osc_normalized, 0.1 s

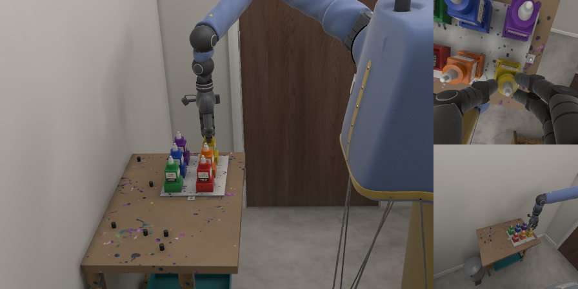R 613 -329 122, 0 0 -100, 14 -99 0, 24, tips 0 -24 176, 15 23 177, -15 23 177. Base. Camera 412 1325 946, 9 -88 -46, -100 -7 -6

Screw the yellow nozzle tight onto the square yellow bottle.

[0.004, -0.003, -0.007, 0.000, 0.000, -0.269, 0.88, 0.000, 0.000, 0.000, 0.000, 0.000, 0.000, 0.000, -0.006, -0.001, 0.000, 0.000, 0.000]
